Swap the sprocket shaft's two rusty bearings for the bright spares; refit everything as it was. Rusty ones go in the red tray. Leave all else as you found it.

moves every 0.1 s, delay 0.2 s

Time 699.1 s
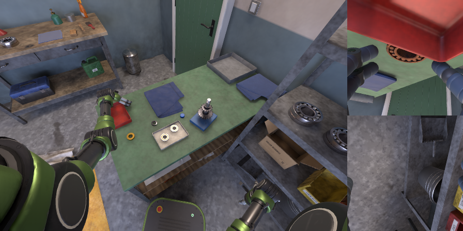C554 R608729278532591528569458558126t500425646i512574647m488574647e538653218 L412697425543582538424511564064t500542646i512460646m488460646e427630312

hold
hold
hold
L500493499
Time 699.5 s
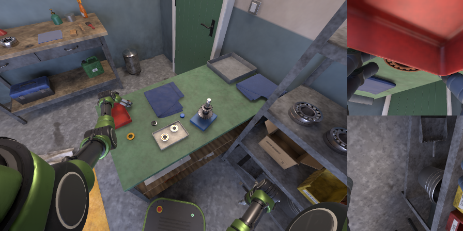C554 R608729278532591528569458558126t500425646i512574647m488574647e538653218 L412699425543582538424510564064t500542646i512460646m488460646e427629313

L500486499
L500481499
L501481498
L501486498
hold
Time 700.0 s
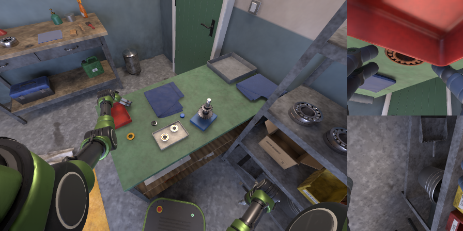C554 R608729278532591528569458558126t500425646i512574647m488574647e538653217 L412695425543582538424510564065t500542646i512460646m488460646e427631311

hold
hold
L501506500
L501514500
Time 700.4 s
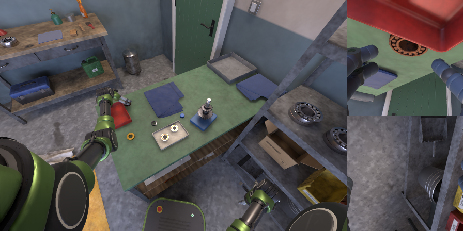C554 R608729278532591528569458558126t500425646i512574647m488574647e538653218 L412693425543582538424510564065t500542646i512460646m488460646e427631311

L501518500500500499500
L501516499
L501510499
hold
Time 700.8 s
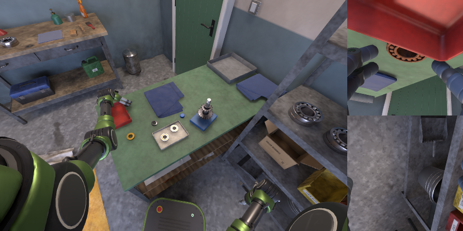C554 R608729278532591528569458558126t500425646i512574647m488574647e538653218 L413698425544582537424511564065t500542646i512460646m488460646e427629313

hold
hold
hold
hold
